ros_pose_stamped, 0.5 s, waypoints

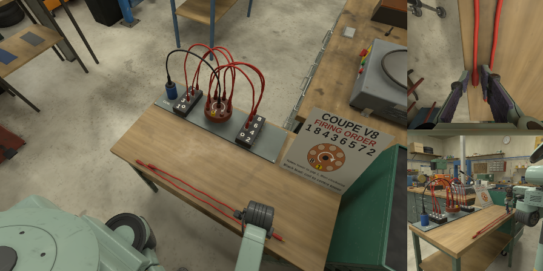R 471 -345 22, 0 -21 -98, 100 1 0, 25. Base. Camera 320 -214 851, 42 27 -86, 53 -85 -1
pose: {position: {x: 0.4708, y: -0.3446, z: 0.0225}, orientation: {x: 0.701, y: 0.706, z: -0.074, w: 0.074}}
gripper: {position: 0.0254}
base: {forward: 0.0000, left: 0.0000, turn_left: 0.000}

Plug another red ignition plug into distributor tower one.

pose: {position: {x: 0.4704, y: -0.3448, z: 0.0208}, orientation: {x: 0.701, y: 0.706, z: -0.074, w: 0.074}}
gripper: {position: 0.0001}
base: {forward: 0.0000, left: 0.0001, turn_left: 0.000}
